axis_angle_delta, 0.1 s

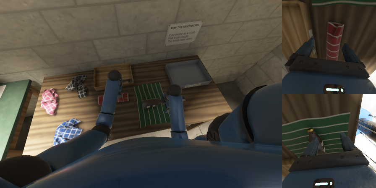R 364 -246 109, 0 5 -100, -100 1 0, 72. L 553 60 129, 17 0 -99, -97 17 -17, 94. Base. Camera 93 -13 865, 47 -9 -88, -19 -98 0

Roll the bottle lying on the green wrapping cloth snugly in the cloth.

right position: -0.2 1.7 0.0; rotation: 0.98 0.15 0.16 0.1
left position: 0.0 0.0 0.0; gripper: 9.4
base: 0.2 -1.5 0.0
